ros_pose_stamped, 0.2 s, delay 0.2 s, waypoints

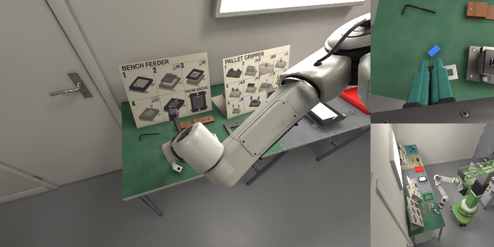R 762 121 145, 56 13 -82, 21 -98 -1, 7. Base. Head -22 50. Camera 513 167 569, 59 -23 -77, -37 -93 0
pose: {position: {x: 0.7623, y: 0.1210, z: 0.1450}, orientation: {x: -0.948, y: -0.101, z: -0.301, w: 0.035}}
gripper: {position: 0.0069}
base: {forward: 0.0000, left: 0.0000, turn_left: 0.000}
head: {pan: -0.377, tilt: 0.881}

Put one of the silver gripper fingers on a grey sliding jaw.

pose: {position: {x: 0.7836, y: 0.0526, z: 0.1413}, orientation: {x: -0.953, y: 0.035, z: -0.302, w: -0.009}}
gripper: {position: 0.0000}
base: {forward: -0.0001, left: 0.0003, turn_left: 0.000}
head: {pan: -0.379, tilt: 0.879}
